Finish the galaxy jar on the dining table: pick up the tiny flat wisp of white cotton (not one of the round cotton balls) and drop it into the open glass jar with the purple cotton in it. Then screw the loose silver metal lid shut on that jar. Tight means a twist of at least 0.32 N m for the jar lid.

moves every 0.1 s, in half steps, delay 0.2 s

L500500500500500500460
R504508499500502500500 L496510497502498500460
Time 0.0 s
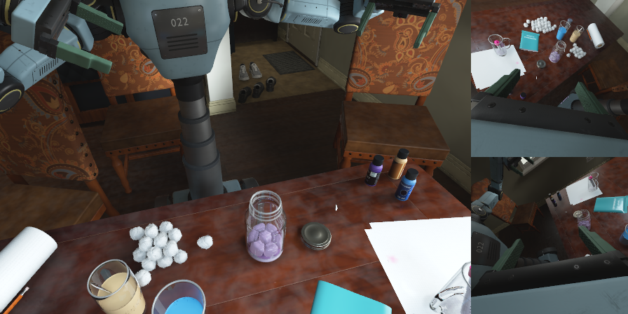C540 R446537373582554519508522403110e360562393 L582552409453564439417492556110e591562501

R513522496498504498500 L494524491504494499460
R524544491495508497500 L489548482509488496460
R538566485493512495500 L484574470515482495460
R546580483493514493500 L478590465518478493500
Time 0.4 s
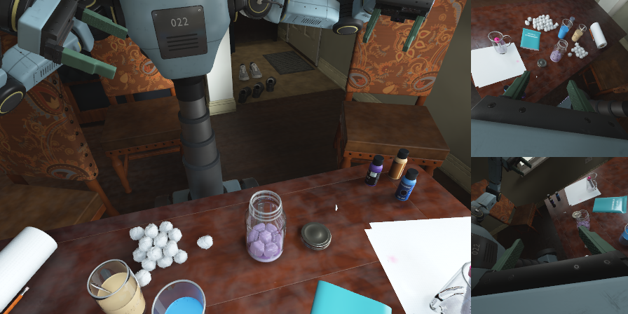C540 R449543372583553516505521402110e360565394 L580558407457566439414492551059e590563501

R549584481491516492500 L478594465518478491500
R549586481491518492500 L477596463520478494500
R549586481491518492500 L478596465520476494500e506484481
R549588481491516492500 L478596465518476491500e498530461
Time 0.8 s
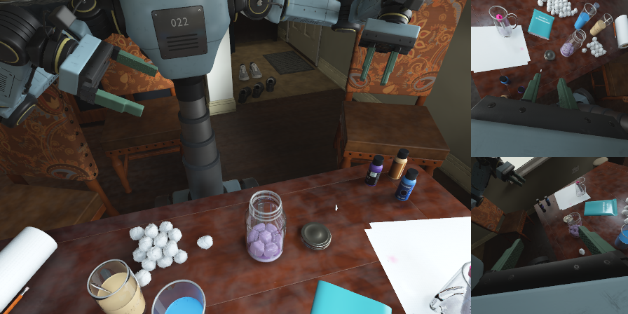C540 R460561367587549502494514401110e360577399 L575578399470577444407490535034e591560501

R549586481491516492500 L477594463518476493500
R549586481491518492500 L477594463518476493500
R549586481491518494500 L476594465518476491500
R549586481493516495500 L476592465518478491500
